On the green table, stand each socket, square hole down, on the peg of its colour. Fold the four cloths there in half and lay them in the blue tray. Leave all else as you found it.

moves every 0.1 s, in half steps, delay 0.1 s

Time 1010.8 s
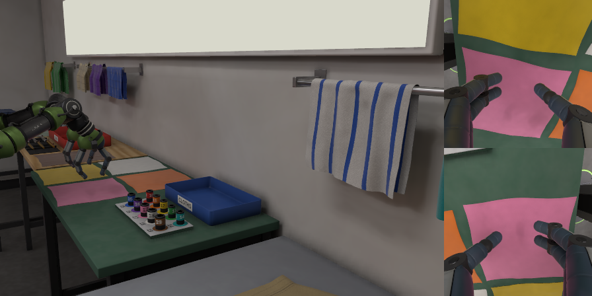C512 R386598601500600500414500448045t500468645i512531647m488531646e327560519 L361599641500600500580500560046t500532646i512469647m488469647e263560620

hold
hold
hold
hold
hold
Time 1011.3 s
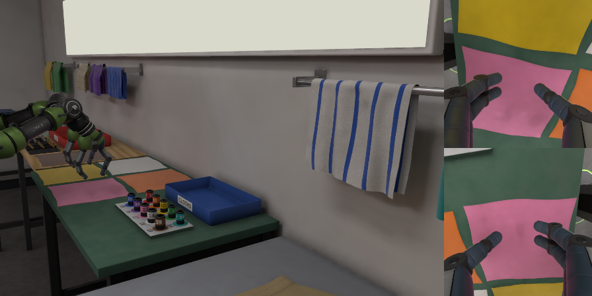C512 R386598600500600500414500448045t500468645i512531647m488531646e327560519 L361599641500600500580500560046t500532646i512469647m488469647e263560619

hold
R500504498 L500502498
R498510499 L498508499
R497520497 L498520499500502500500
R497528497 L500530498500504500500
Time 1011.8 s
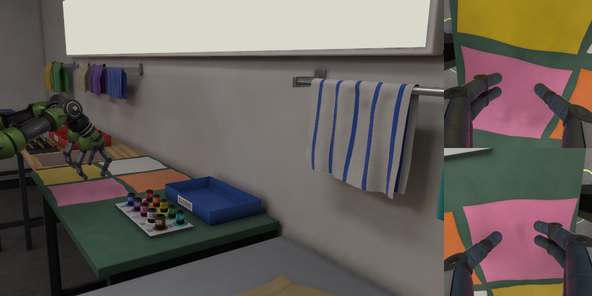C512 R386599600500600500414500449045t500468645i512531647m488531646e327560519 L361600640500600500580500560046t500532646i512469647m488469647e263560619

R499538494 L501538496500506500500
R499544494 L499544496500506500500
R499548494 L499546496500506500500
R497548497 L500546498500506498500
R497544497 L500544498
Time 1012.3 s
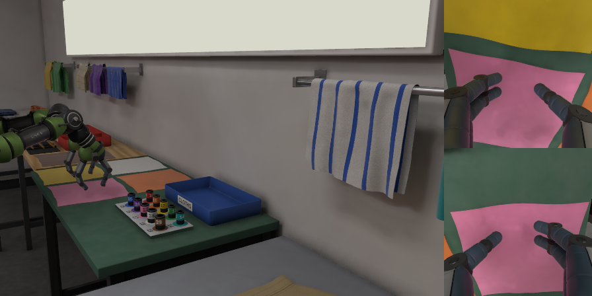C512 R386609599500600500414500448045t500468645i512531647m488531646e326560517 L361609640499600500582501557046t500532646i512469647m488469647e262560619

R497540497 L500538498502504500500
R499528496 L500528498502504500500
R499518496 L500518498
hold
hold
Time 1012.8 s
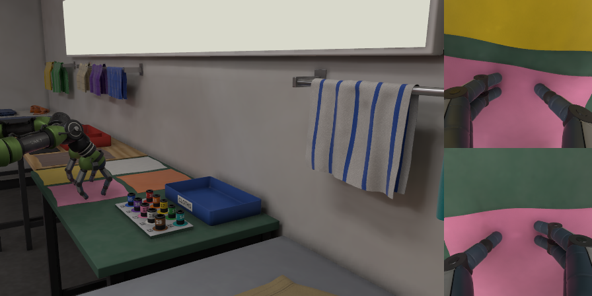C512 R386616599500600500414500448045t500468645i512531647m488531646e326560516 L362616640500600500584500554046t500532646i512469647m488469647e261560619

R498500499
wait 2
L500500498
R498502500 L500502498
R498504500 L500504498
R500506500 L498504499
R500506498 L498506499
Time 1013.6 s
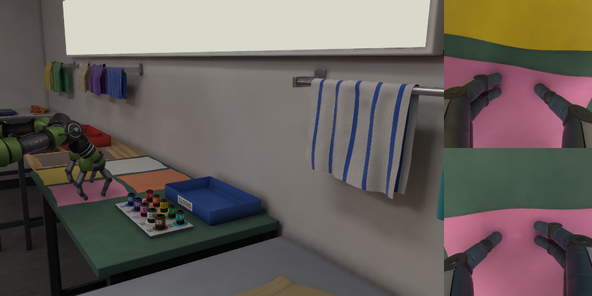C512 R386617599500600500414500449045t500468645i512531647m488531646e326560516 L362617640500600500584500554046t500532646i512469647m488469647e261560619

hold
Rt500500501m500500501
L498504500
Lt500499500
hold
Rt500499500
hold
R498506499500500500500
Ri500500501 Lt500499500
Rt500505500i500495500m500495500 Lt500495500i500505500m500505500
hold
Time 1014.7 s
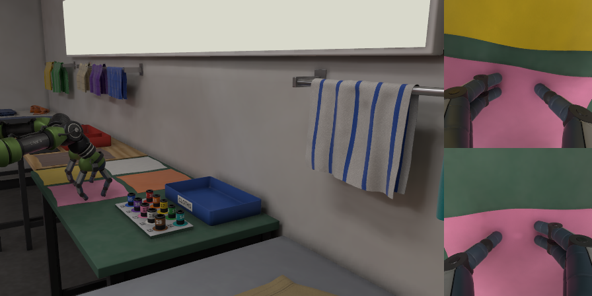C512 R386617599500600500414500448045t500468645i512531646m488531646e326560516 L362617640500600500584500554046t500532646i512469646m488469646e261560619

Ri500495500m500495500 Lt500495500
R500504500t500505500i500495500m500495500 L500504500t500495500i500505500m500505500
Rt500505500i500495500m500495500 Lt500495500i500505500m500505500
Rt500505500i500495500m500495500 Lt500494500m500505500
Rt500506500i500495500m500499500 Lt500494500i500501500m500505500
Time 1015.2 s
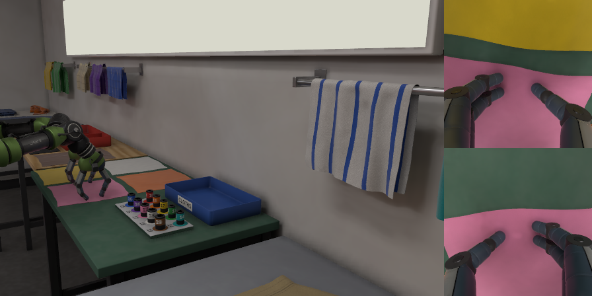C512 R385617599500600500414500448037t500474646i512527647m488529647e326560516 L362617639500600500584500554038t500527646i512470647m488474647e261560619

Rt500506500i500495500 Lt500494500m500505500
Rt500506500i500494500 Lt500494500m500505500
R500506498t500506500i500494500m500499500 Lt500498500i500501500m500505500
Rt500501499i500494499 Lt500499499m500505500
Rt500507498i500493498m500494499 Lm500505500
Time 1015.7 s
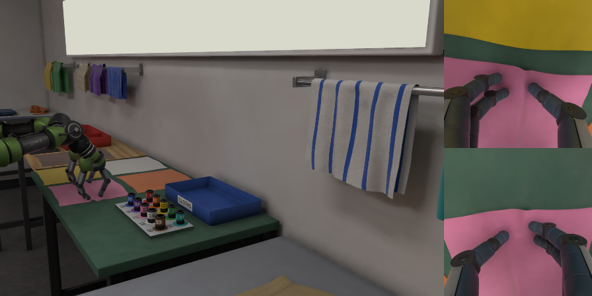C512 R386617599500600500414500448030t500479646i512524647m488530647e326560516 L362617640500600501584499555031t500523646i512469647m488481647e262560619

R500504498t500516494i500486496m500487497 Lm500505500
Rt500524489i500480493m500480494 Lm500505500
R500504500t500521489i500481493m500480494 Lm500506500
Rt500514493i500486495m500486496 Lm500501500
R500502498t500509497 Lt500490497i500508498m500508497
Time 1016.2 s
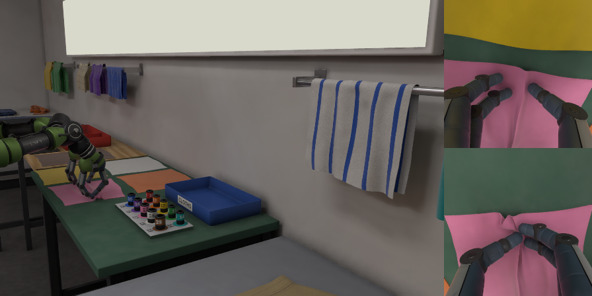C512 R386617599500600500414500449000t500498639i512509643m488515643e326560516 L362617640500600500584500554028t500523645i512471647m488485647e261560619

R500504498t500509497i500488496m500492498 Lt500481493i500515496m500515493
Rt500510496i500487495m500491497 Lt500476489i500521494m500521491
Rt500510495i500486494m500491497 Lt500482491i500517495m500516493
Rt500511495i500485494 L500502498t500487494i500511497m500513495
L498502499m500515494
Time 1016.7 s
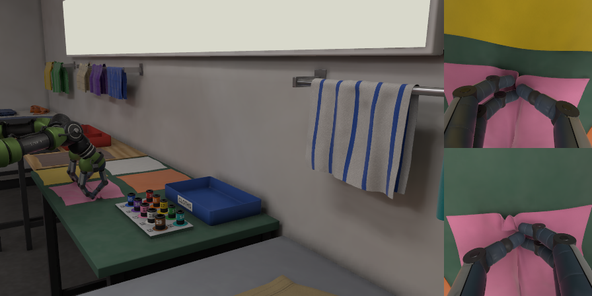C512 R386617599500600500414500449000t500501639i512509644m488509643e326560516 L362617640500600500584500554000t500505639i512489642m488495643e261560619

Ri500484493m500491496 L498504499t500489496i500506499
Rt500512494 Li500506498m500516493
Lt500488495i500507498
L498506500t500488494m500517492
Ri500483492m500491496 L498506500i500508497
Lt500487494m500518492
R500504498 L498504500
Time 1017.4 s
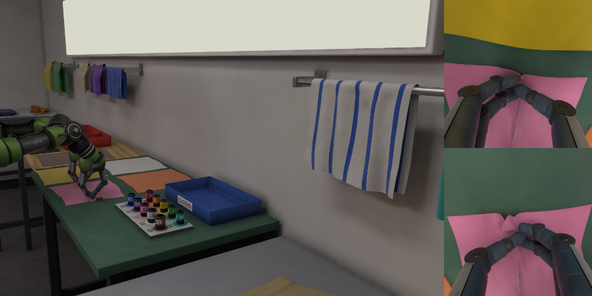C512 R386617599501600500414501449000t500501640i512509645m488509643e326560516 L362617639500600500584499554000t500503640i512491643m488497645e261560619

hold
R500506498t500512493 Lt500487493i500509497m500518491
Rm500490496
Lt500487493m500518491
L498504500i500509496
hold
Lm500519491
R497504497 Lt500486493
hold
R499506496 L500504500
Lt500486492i500510496m500519490
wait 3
Lt500485492
hold
L498502500
Lm500520490
L498504500
Li500511495
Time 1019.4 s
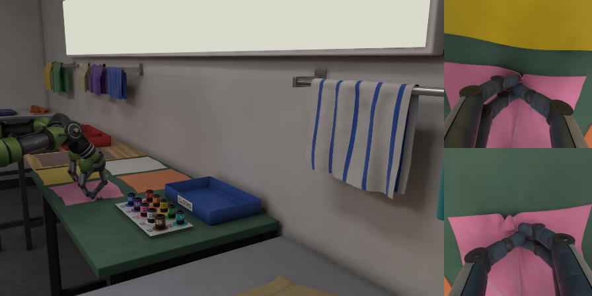C512 R386617599500600500414501448000t500501640i512509645m488509643e326560516 L362617639500600500584500554000t500502641i512492644m488498646e261560619

Lm500520489
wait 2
R500502498 L500502500
R498500499 L500500500
R500494498 L500494500
R499488496 L498488500
R499480496 L498480500
R498476499 L498476500
R498474499t500512493 L498474500
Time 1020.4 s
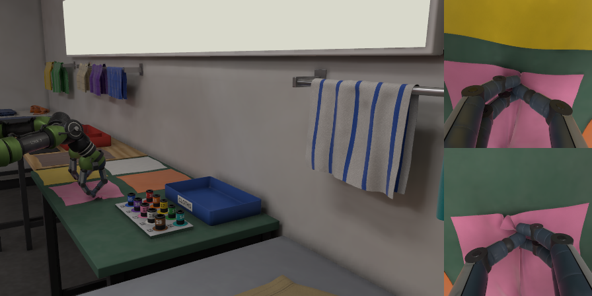C512 R386615599500600500414500449000t500502639i512506644m488507643e326560516 L362615639500600500584500554000t500501641i512495643m488500646e261560619

R498474499 L498474500
R500474498i500485493 L498474500
R500476498 L498474500
R500476498 L498476499
R498480499m500491496 L498480499
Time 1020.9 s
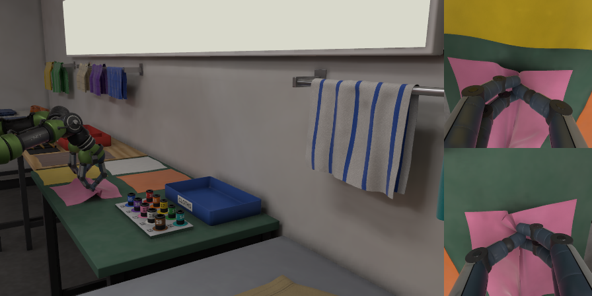C512 R386610599500600500414500449000t500502640i512506644m488507643e326560516 L362609640500600500584500554000t500501641i512495643m488500646e262560619

R498484500 L498486499
R500490500 L498490500
R500494498
R500496498500500502500
hold
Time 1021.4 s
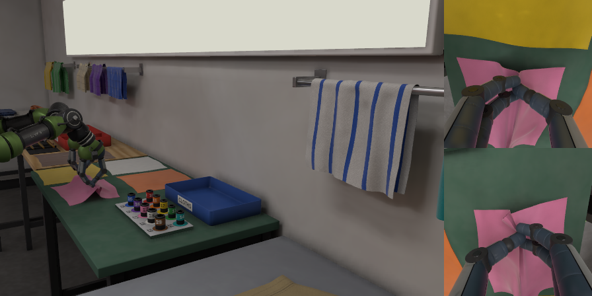C512 R386607599500600500414500449000t500502640i512506645m488507643e326560517 L362606640500600500584500554000t500501641i512495643m488500646e262560619

hold
hold
R498494499 L498494499
R498486499 L498486499
R498470499 L498470499
R498456499 L498458499
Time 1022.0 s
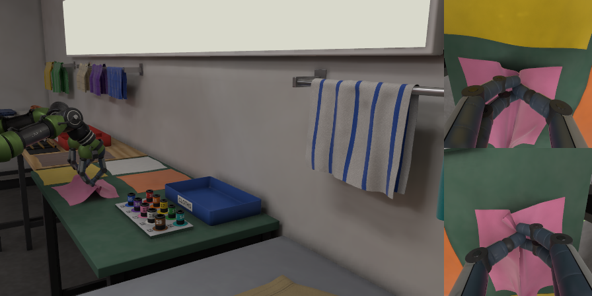C512 R386605599499600500414499449000t500502640i512506645m488507643e326560517 L362606640500600500584500554000t500501641i512495643m488500646e262560619

R498444500500500498500 L498446499
R498436500 L500438500
R498432500 L500432500
R500432498 L500432500
R504432499 L502432500
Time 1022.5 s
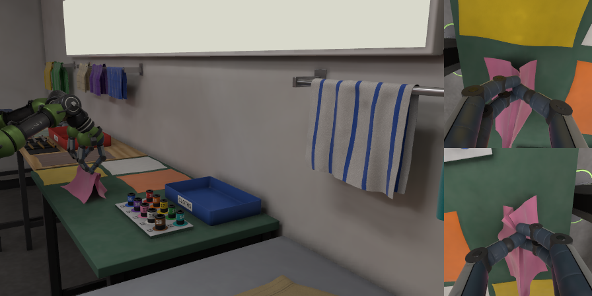C512 R386593599500600500414500449000t500502640i512506645m488507643e327560519 L362594640500600500584500554000t500501641i512495643m488500646e264560620

R511434503 L509434502
R527440508 L522440505
R540452511498502500500 L535450510498500500500
R553466514 L548464513
R560478517500504498500 L557476515
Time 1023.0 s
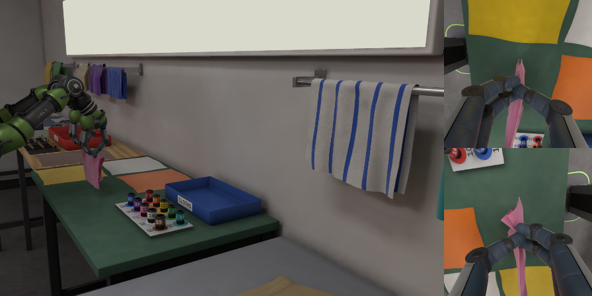C512 R390579600500600500414500449000t500502640i512506645m488507643e332561526 L366580640500600500584500554000t500501641i512495643m488500646e273561621

R563486516500504498500 L561484516
R563488516 L561488516
R563490516500504500500 L561490516
R564490518 L561490516
R564490518500504500500 L563490516
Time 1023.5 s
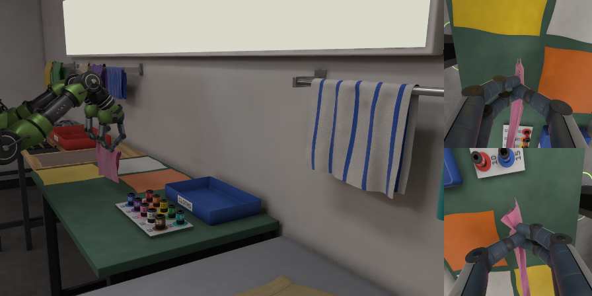C512 R403576604500600499413500451000t500502640i512506644m488507643e340560537 L378576644500600499584501554000t500501641i512495643m488500646e289559623

R564490518 L563490516
R564490518500504498500 L561490516
R563490516 L561490516t500485492
R563490516501504498500 L561490516
R553492514t500493507i500500503m500503504 L552490512
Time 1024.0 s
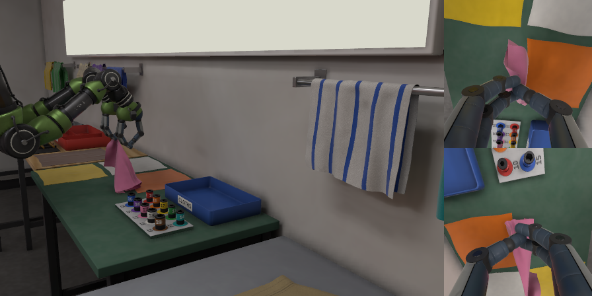C512 R419574609500600499411499453000t500503639i512504644m488507643e350557546 L394574648500600499584501554000t500501641i512495643m488500646e303556626

Rt500492507 Li500509496m500519489
R509496502t500493505m500501503 L509496502
R498496499500500500500m500497501
Rm500495500 Lt500485491
Rt500500499i500497498m500498499
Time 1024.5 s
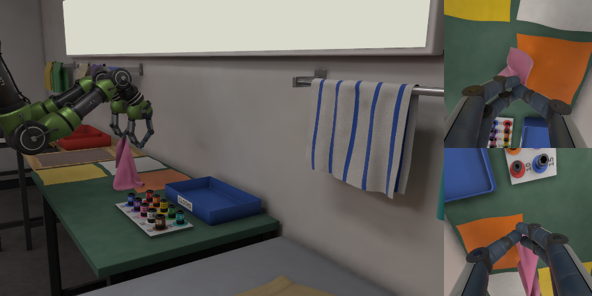C512 R426573610500600500411500454000t500496645i512505647m488509647e354556549 L401573650500600499584500554000t500500641i512495643m488500646e309553627

Rt500501499m500499499
Rt500502499
Ri500497499m500499499
hold
hold
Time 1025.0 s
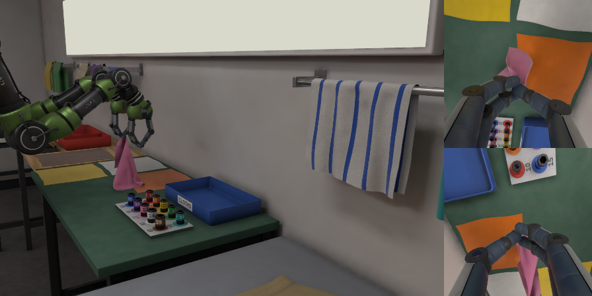C512 R426573610500600499411500454000t500496645i512504647m488507646e355556549 L401573650500600499584500554000t500500641i512495643m488500646e309553627

hold
hold
hold
hold
hold
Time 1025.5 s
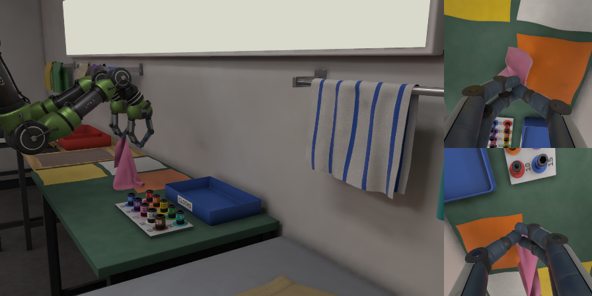C512 R426573610500600499411500454000t500496645i512504647m488507646e355556549 L401573650500600499584500554000t500500641i512495643m488500646e309553627

hold
hold
hold
hold
hold
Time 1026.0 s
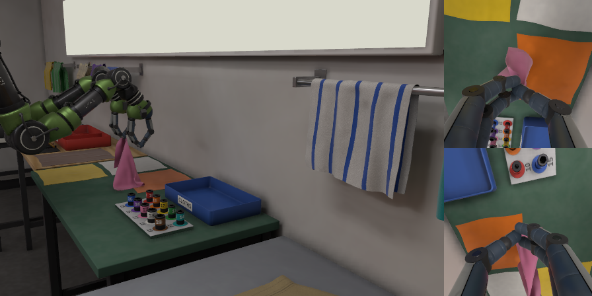C512 R426573610500600499411500454000t500496645i512504647m488507646e355556549 L401573650500600499584500554000t500500641i512495643m488500646e309553627

hold
hold
hold
hold
hold
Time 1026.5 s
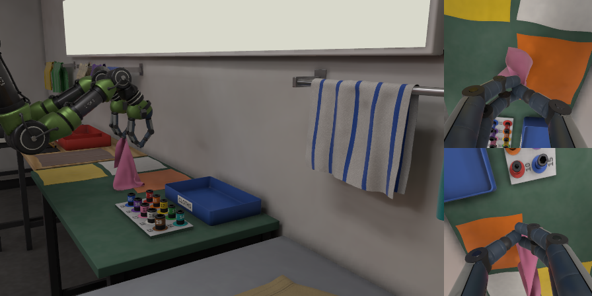C512 R426573610500600499411500454000t500496645i512504647m488507646e355556549 L401573650500600499584500554000t500500641i512495643m488500646e309553627

hold
hold
hold
hold
hold
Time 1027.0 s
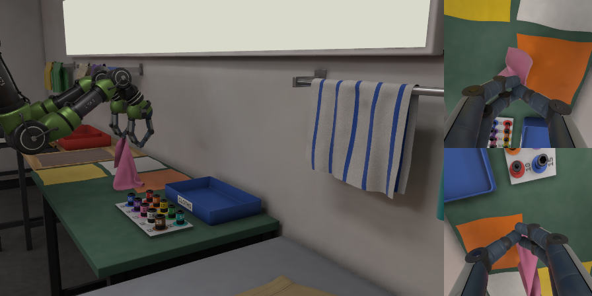C512 R426573610500600499411500454000t500496645i512504647m488507646e355556549 L401573650500600499584500554000t500500641i512495643m488500646e309553627

hold
hold
R498498499502500501500 L498494499
R495500497505500503500t500497500i500502499m500503500 L498490499
R492502494512502505500t500484502i500515501m500514502 L495480497
R487504491516502508500t500474501i500524500m500522501 L493472498
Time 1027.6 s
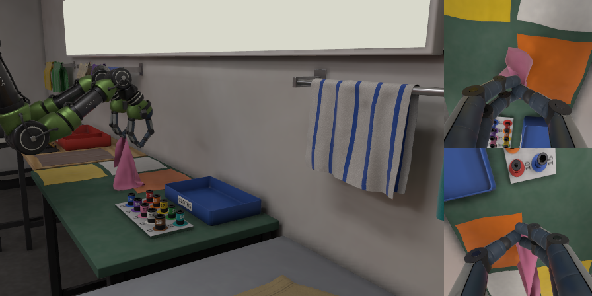C512 R426573610499600501411500454000t500496645i512504647m488507646e355556549 L401573650500600499584500554000t500500641i512495643m488500646e309553627

R485504487523502511500t500476500m500522500 L493462496
R485504487526502512500t500484499i500517499 L493458496
R485506487528502514500i500510500 L491456496
R485506487528504514500 L487458497
R483508488528504514500 L483460498
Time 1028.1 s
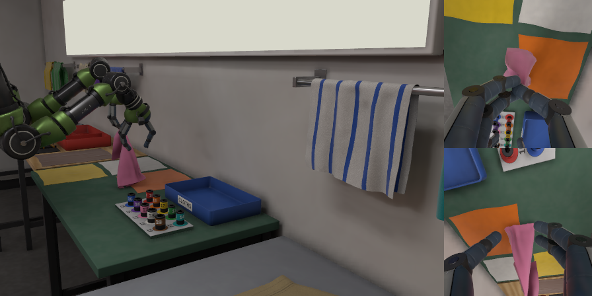C512 R423574608490598520410500456048t500467645i512532647m488532646e351558543 L400564649500600499584500554000t500500641i512495643m488500646e311552627

R483506488528504514500 L479460499
R483506488530502513500 L475462498
R482506486529502511500 L471464499
R482508486529502511500 L467468500
R483508488528504512500 L464472503500500502500
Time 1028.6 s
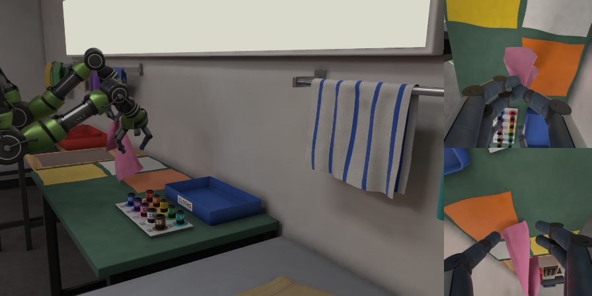C512 R419576606481589541409500458049t500466645i512533647m488533646e346559536 L395556649500600499584500554000t500500641i512495643m488500646e312552627

R485508487528504514500 L462474503
R483508488528502514500 L464474503
R485508489528502512500 L466476502
R486508491523502509500 L469480501
R488506493518502506500 L476486502
